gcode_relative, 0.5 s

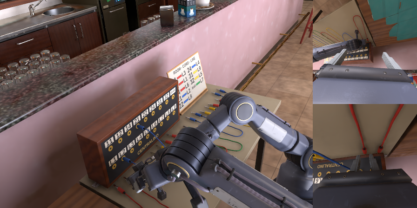R 576 169 40, 72 -12 -68, 16 99 0, 26. L 312 332 326, 53 -28 -80, 47 88 0, 110. Base. Camera 3 719 832, 53 -68 -51, -81 -57 -8

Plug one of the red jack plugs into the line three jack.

T1 G91 G1 X4.6 Y-1.0 Z-21.3 A0.3 B0.4 C-0.3 S26.5
